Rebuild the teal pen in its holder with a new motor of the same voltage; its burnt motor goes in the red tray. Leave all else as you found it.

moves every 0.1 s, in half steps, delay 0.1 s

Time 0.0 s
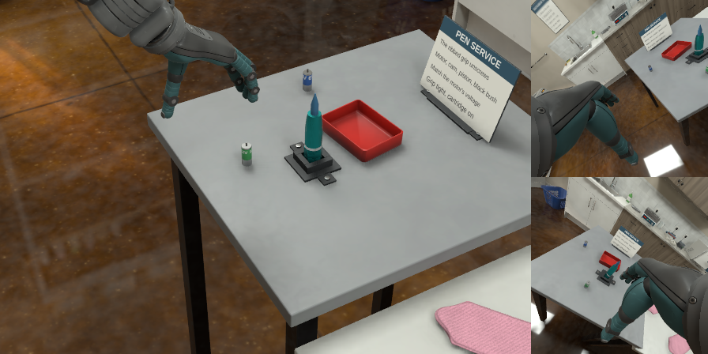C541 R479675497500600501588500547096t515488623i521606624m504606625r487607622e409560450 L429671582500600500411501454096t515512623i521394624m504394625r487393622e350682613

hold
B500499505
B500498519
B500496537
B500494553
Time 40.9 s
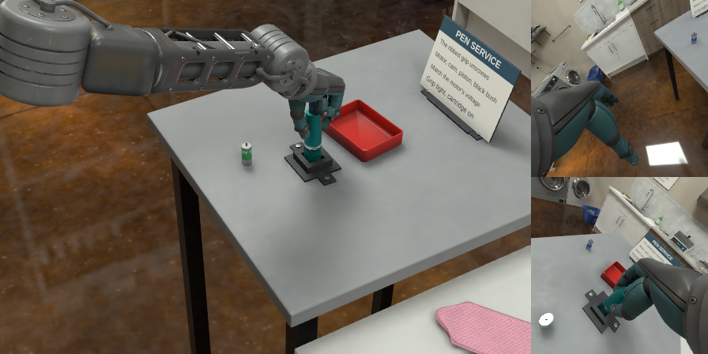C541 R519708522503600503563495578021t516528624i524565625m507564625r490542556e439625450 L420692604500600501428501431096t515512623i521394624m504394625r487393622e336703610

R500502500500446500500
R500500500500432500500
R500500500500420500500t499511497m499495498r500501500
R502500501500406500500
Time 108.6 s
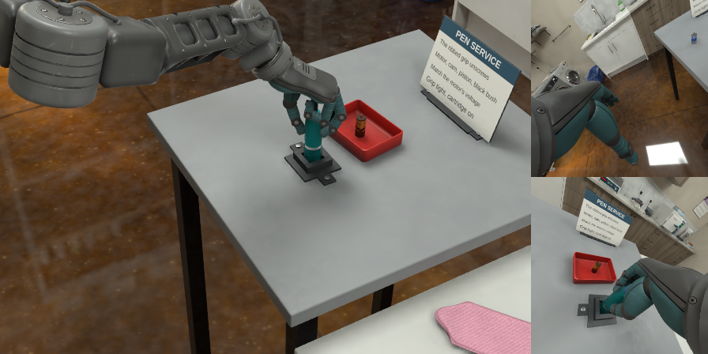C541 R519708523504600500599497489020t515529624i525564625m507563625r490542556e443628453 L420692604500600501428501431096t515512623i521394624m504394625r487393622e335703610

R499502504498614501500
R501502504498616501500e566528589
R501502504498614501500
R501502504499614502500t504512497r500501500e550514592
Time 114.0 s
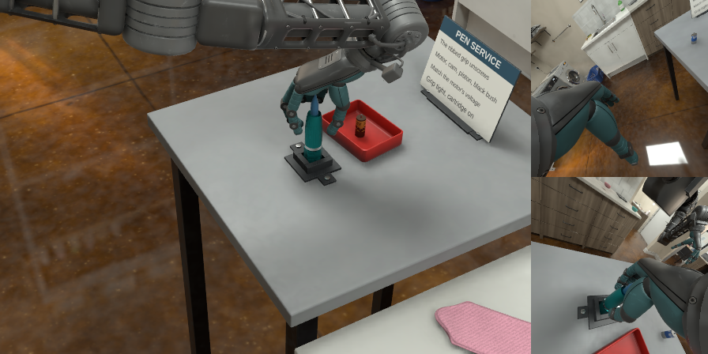C541 R520708523496600501401496512038t515521625i524573626m507573625r490540566e467639496 L420692604500600501428501431096t515512623i521394624m504394625r487393622e335703610

Rt500505500i500494500m500495500
Rt500505500i500494500m500495500
Rt500504500i500494500m500495500
Rt500505500i500499500m500495500
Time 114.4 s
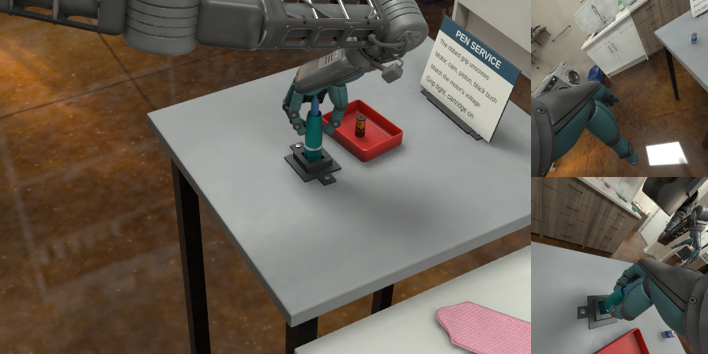C541 R520708523496600501401496512026t515526625i524567626m506567625r490540566e467639496 L420692604500600501428501431096t515512623i521394624m504394625r487393622e335703610

Rt499500500m500495500
Rt500505499i499496499m500499499
Rt500509497i499492498m500497498r500500498
Rt501508498i499494499m500498499r500500497
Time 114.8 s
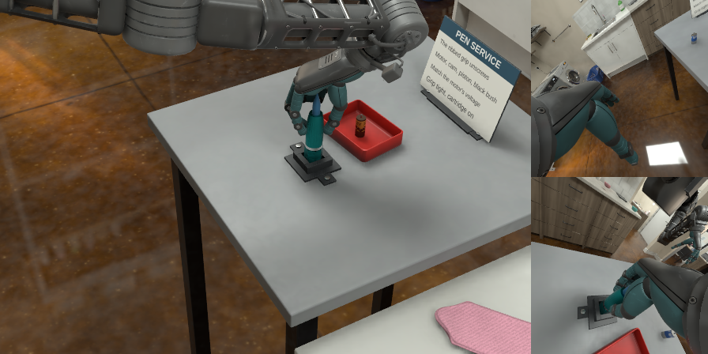C541 R520708523496600501401496512023t515527625i524566626m507564626r490540566e467639496 L420692604500600501428501431096t515512623i521394624m504394625r487393622e335703610

R500500500500504500500t501508498m500497499
R500500500500522500500t501509498r500500497
R501500498500544500500r500500497
R501500498499576498500t501508498
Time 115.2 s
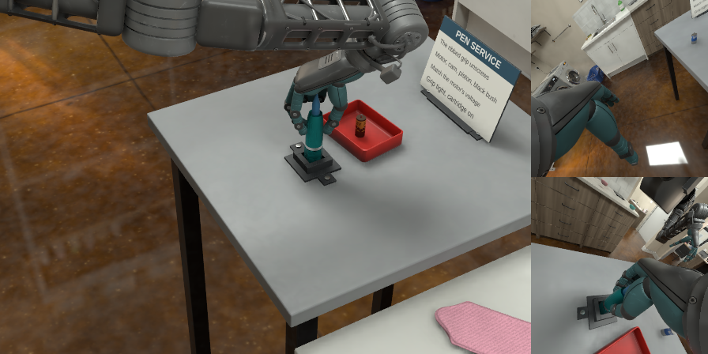C541 R520708523496600501402496519022t515528624i524565626m507564625r490540563e467639495 L420692604500600501428501431096t515512623i521394624m504394625r487393622e335703610

R499502498499600498500t502509498i499494498m499496498r500501497
R499500496502612499500t502510498i499493498
R499500496502614499500t502511497m499495498r500501497
R497500497502614499500i499493498
